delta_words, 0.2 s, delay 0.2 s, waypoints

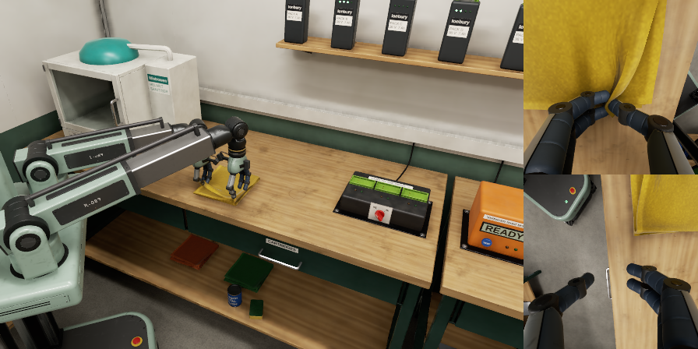R -80 790 1134, 0 100 0, 46 0 89, 44, tips 0 -31 145, 12 30 147, -12 30 147. L -238 888 1333, 0 100 0, -46 0 -89, 0, tips 0 5 141, 12 -9 144, -12 -9 144. Camera 1821, 0 54 84, 100 0 0

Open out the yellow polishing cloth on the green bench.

R right 0 open 1t500500500i500501500m500500500 L right 7 up 16 away 3 tipaway 0t500479487i500519491m500520490
